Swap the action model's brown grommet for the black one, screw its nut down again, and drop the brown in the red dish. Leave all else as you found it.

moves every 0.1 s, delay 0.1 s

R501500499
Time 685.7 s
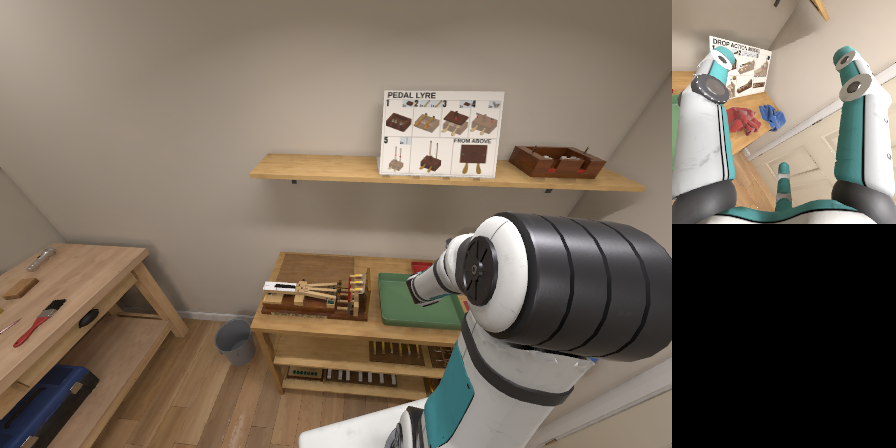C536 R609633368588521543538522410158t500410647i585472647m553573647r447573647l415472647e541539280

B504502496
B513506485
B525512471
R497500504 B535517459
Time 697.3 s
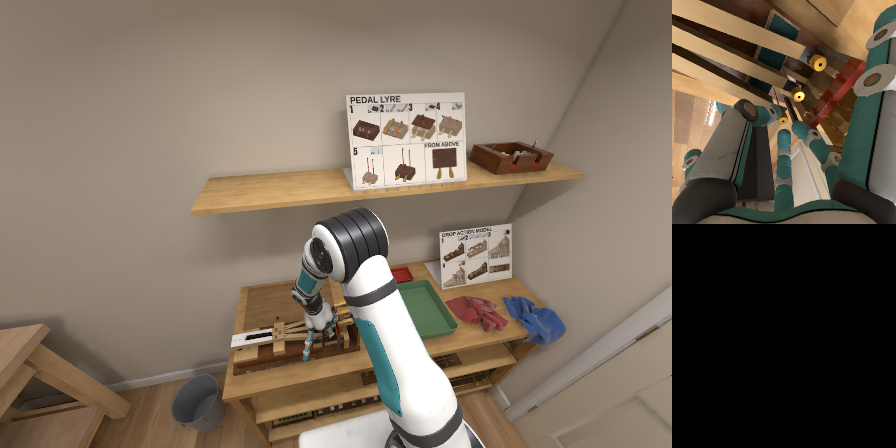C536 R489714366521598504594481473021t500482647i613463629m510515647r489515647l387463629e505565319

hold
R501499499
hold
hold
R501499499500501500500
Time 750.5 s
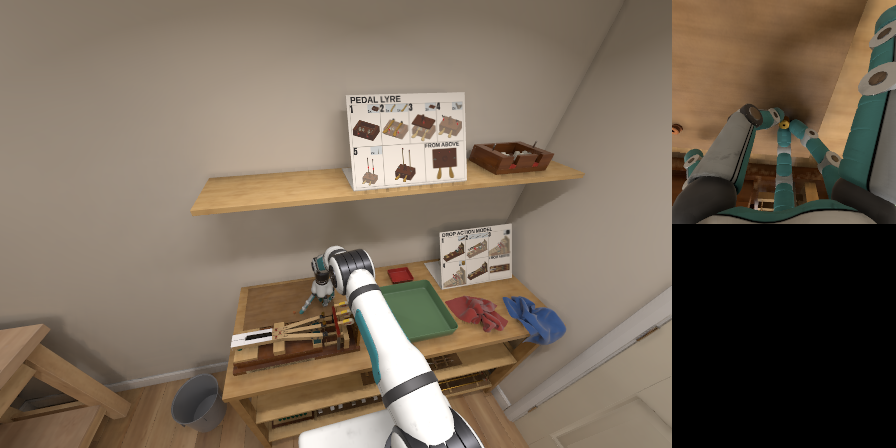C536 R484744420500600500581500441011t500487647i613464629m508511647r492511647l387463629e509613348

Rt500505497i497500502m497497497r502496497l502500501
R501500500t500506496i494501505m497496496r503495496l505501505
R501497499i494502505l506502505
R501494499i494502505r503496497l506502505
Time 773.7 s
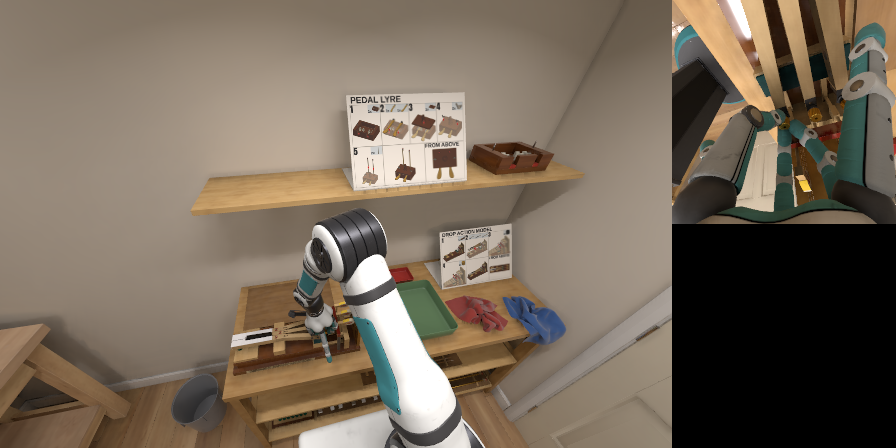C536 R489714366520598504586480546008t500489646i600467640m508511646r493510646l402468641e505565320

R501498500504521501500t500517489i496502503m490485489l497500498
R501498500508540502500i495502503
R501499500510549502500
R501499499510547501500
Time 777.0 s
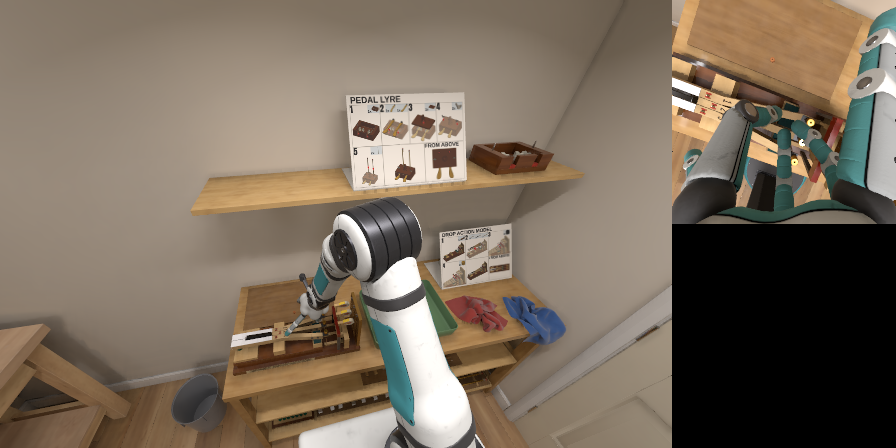C536 R474700381475587543588539472019t500483646i611464631m511514646r490514646l387463629e512556313

R490505511515503512500
R489507512514503511500
R485509518507504509500
R482511523499504505500
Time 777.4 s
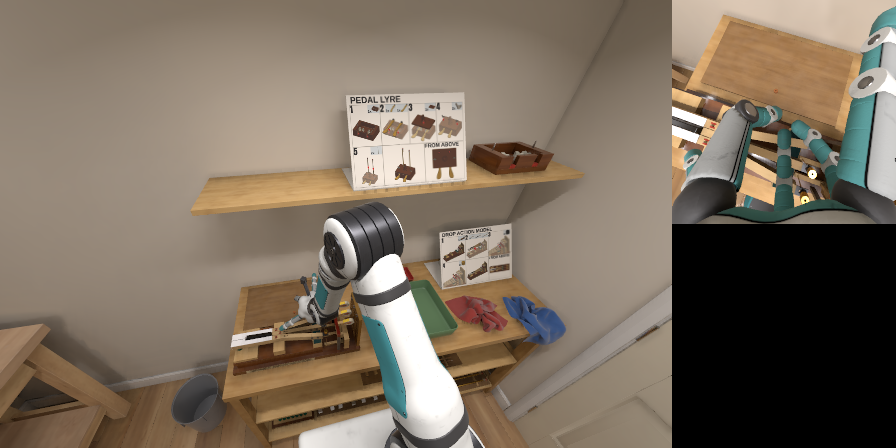C536 R468703387465572560579557478019t500483646i612464631m511514646r490514646l387463629e508563319

R484509521491504500500
R488506515486503496500
R490504511483503494500
R491504510483503492500
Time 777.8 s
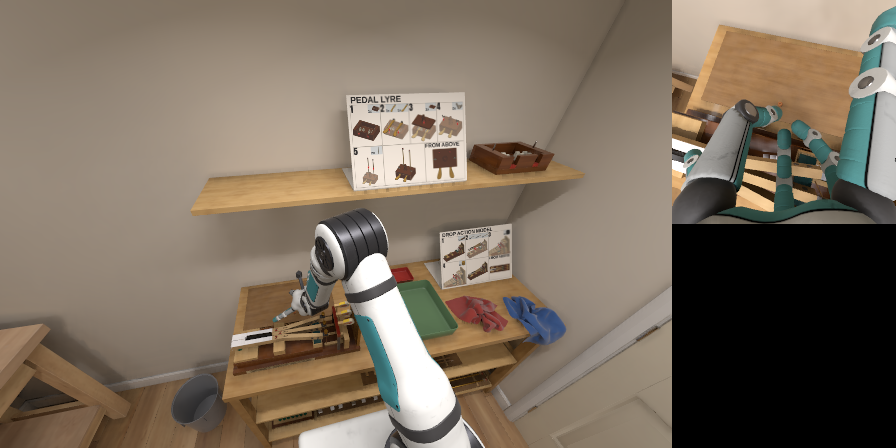C536 R461707395469580551578552466019t500483646i612464630m511514646r490514646l387463629e505567322

R491503511483502492500
R490504511483502492500
R490505511484503492500
R490507510484503491500
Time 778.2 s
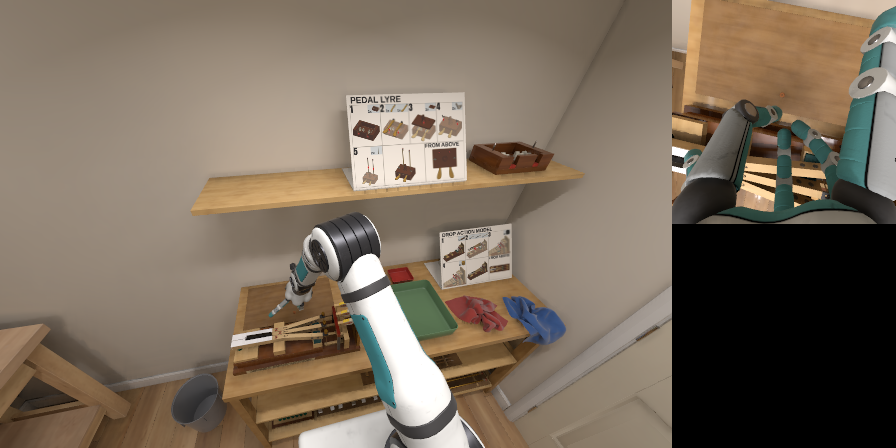C536 R457710399481594530582532452019t500483646i612464630m511514646r490514646l387463629e502573326

R490510509484503491500
R490514508484503491500
R491521508487503492500
R491530508490502494500
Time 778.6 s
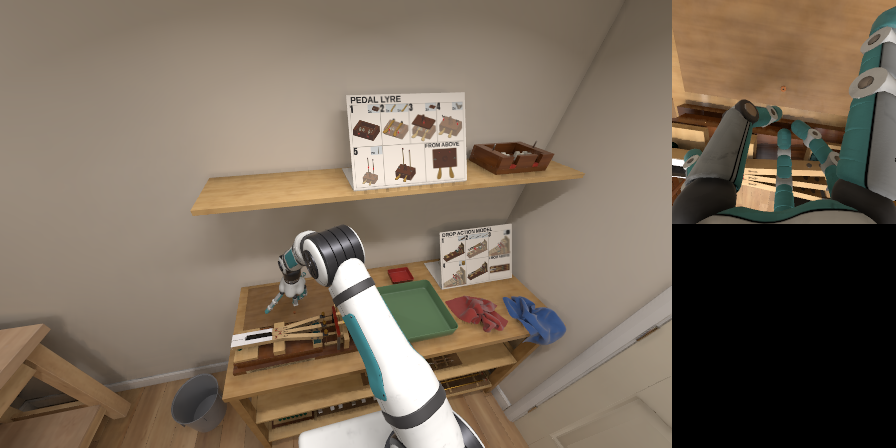C536 R453715403495600508582509443019t500483646i612464630m511514646r490514646l387463629e496588333

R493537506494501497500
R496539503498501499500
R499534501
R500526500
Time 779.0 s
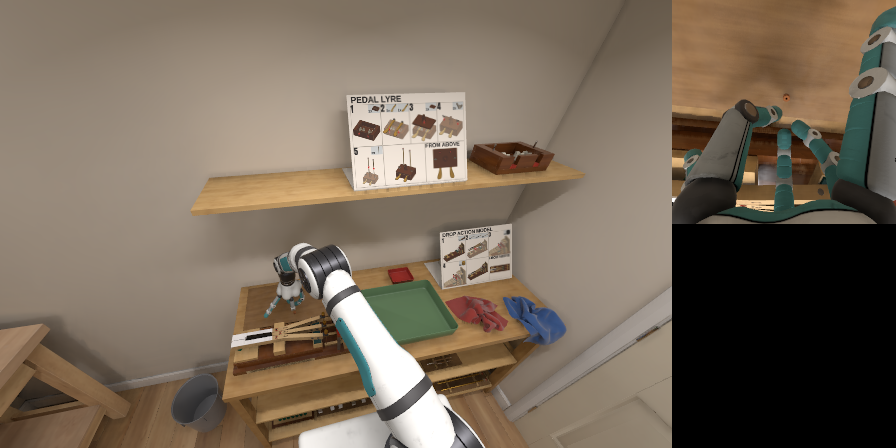C536 R450731405500600500581500441019t500483646i612464630m511514646r490514646l387463629e493605338

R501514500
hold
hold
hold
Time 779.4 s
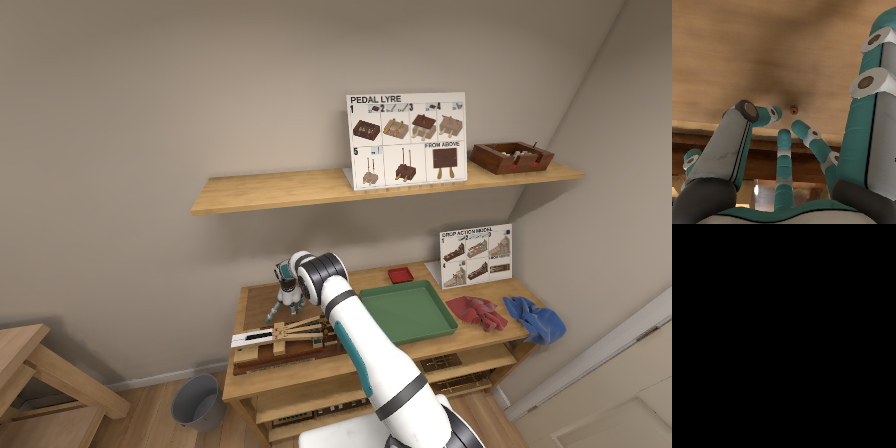C536 R450737405500600501581500441019t500483646i612464630m511514646r490514646l387463629e492608339

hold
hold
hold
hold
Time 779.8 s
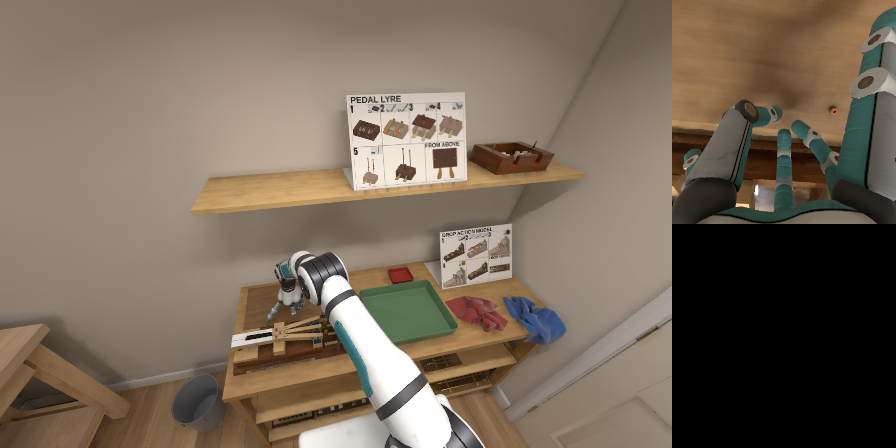C536 R450737405500600501581501441019t500483646i612464630m511514646r490514646l387463629e492608339

R510499502499504500500
R519499506499508500500
R522499507500509500500
R519499505500507500500
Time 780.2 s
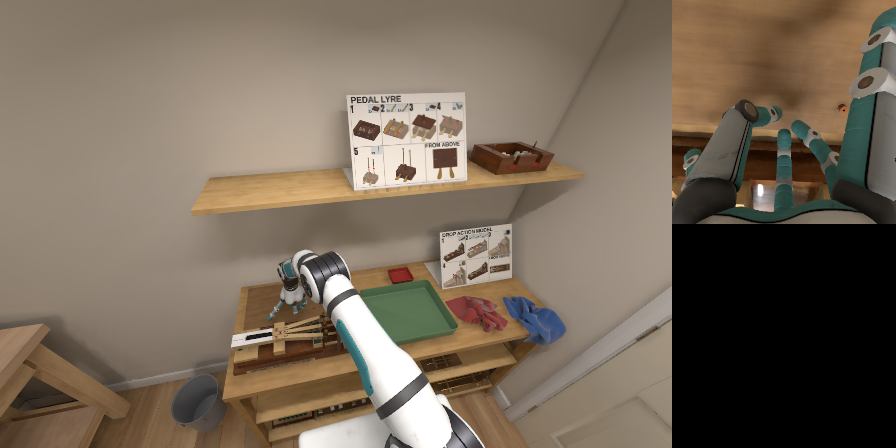C536 R455737407500600500576500435019t500483646i612464630m511514646r490514646l387463629e495607340

R511499502500504500500
R504499500
hold
hold
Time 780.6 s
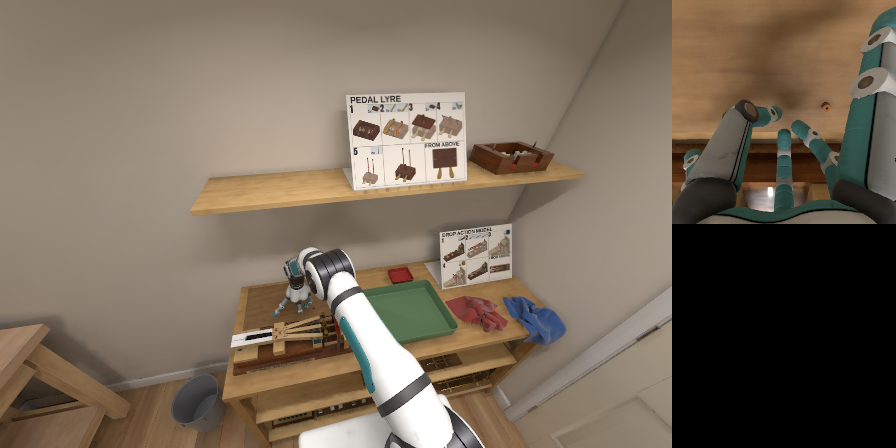C536 R458737408500600500573500431019t500483646i612464630m511514646r490514646l387463629e496607341

R511499502
R520499504
R525499506
R524499506
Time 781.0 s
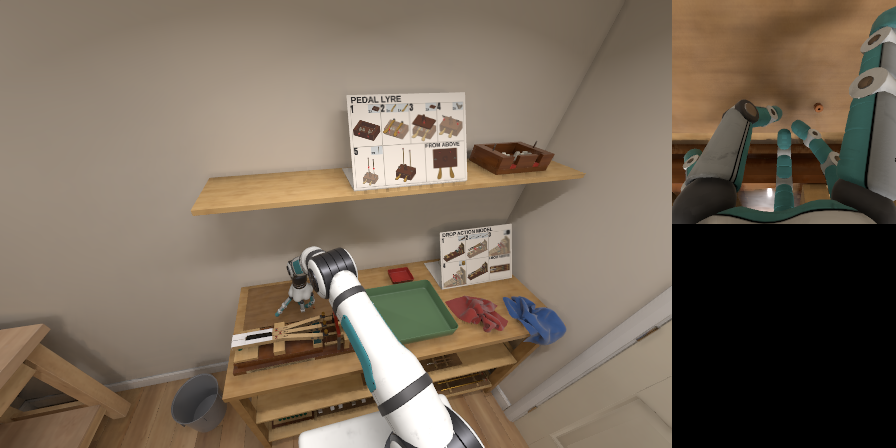C536 R463737410500600500573500431019t500483646i612464630m511514646r490514646l387463629e500606342

R522499505
R517498504
R510499502
hold
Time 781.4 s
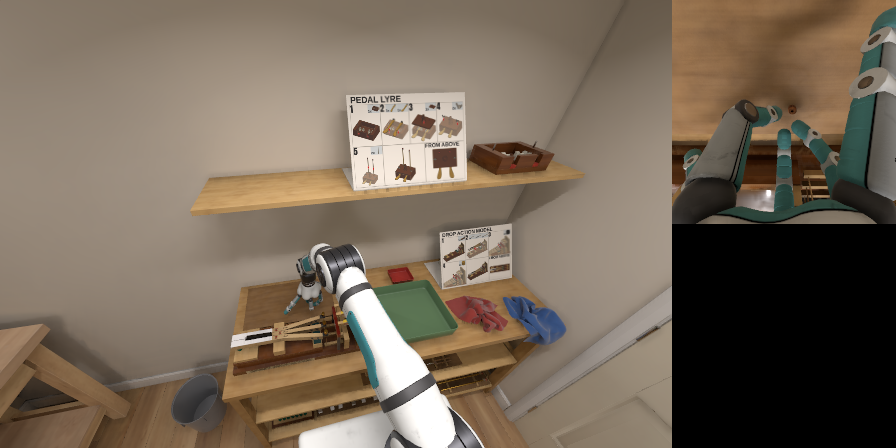C536 R471737412500600500573500431019t500483646i612464630m511514646r490514646l387463629e503605344

hold
hold
R504507499500501500500
R507516500
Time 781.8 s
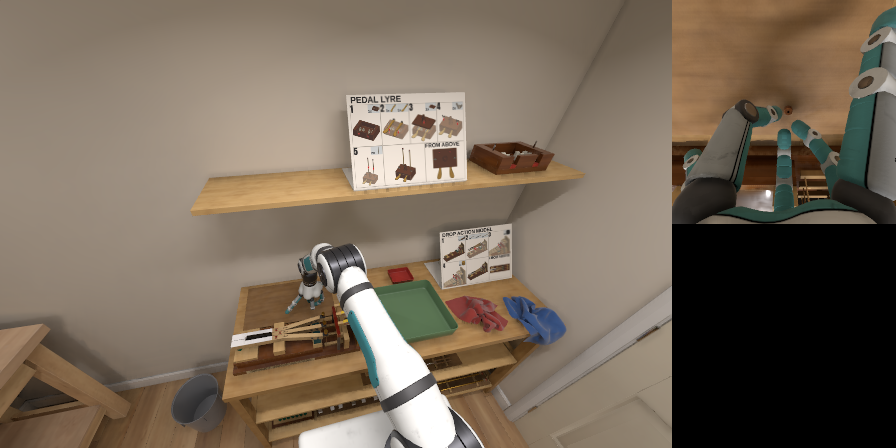C536 R471737412500600500573500431019t500483646i612464630m511514646r490514646l387463629e503606344

R506517500
R502512500
R501506499
hold
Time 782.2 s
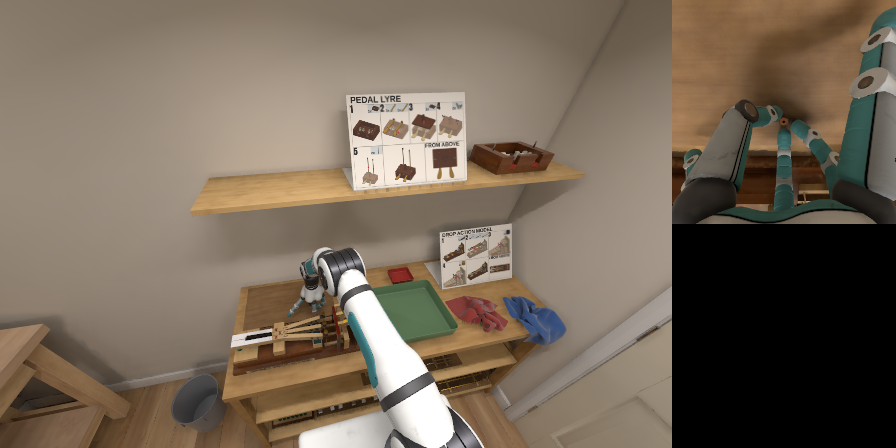C536 R473744412500600500572500431019t500483646i612464630m511514646r490514646l387463629e503610345

Rm500501500
hold
Rt500501500i501499499m499500500r500499500
Rt500504500m497497500r502496500
hold
Rt500504500m497496500r503496500
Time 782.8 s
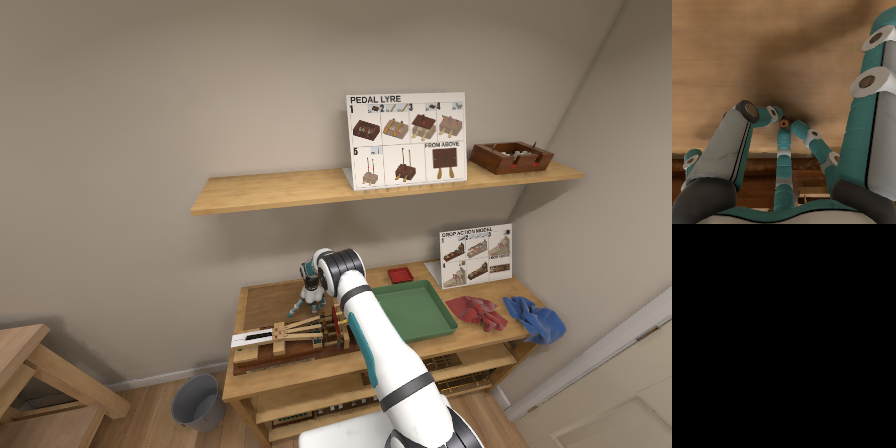C536 R473744412500600500572500431015t500485646i612463630m509513646r491512646l387463629e503610345

Rt500504500m497496500r503496500
Rt500504500m497496500r503496500
Rt500501499m499499499r501499499
Rt500504497i498501502m498497497r503497497l503501502
